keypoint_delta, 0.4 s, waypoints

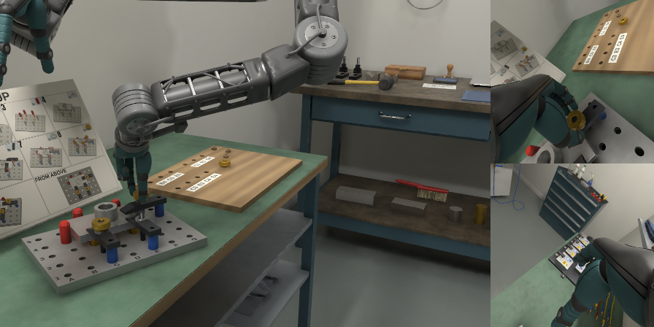R -295 101 669, 0 100 0, -22 0 -97, 96, tips 15 -12 123, 21 106 124, 4 106 125, -13 107 122. L -212 390 955, 2 100 -1, 39 -1 -92, 36, tips 16 -22 124, 24 -73 125, 6 -72 125, -10 -40 63. Base. Camera 471, 0 32 95, 100 -1 0

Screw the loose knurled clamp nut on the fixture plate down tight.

R500500500500500501500500501 L502500500519500532477500472t500497501i499505500m501502500r500500503 B500500500
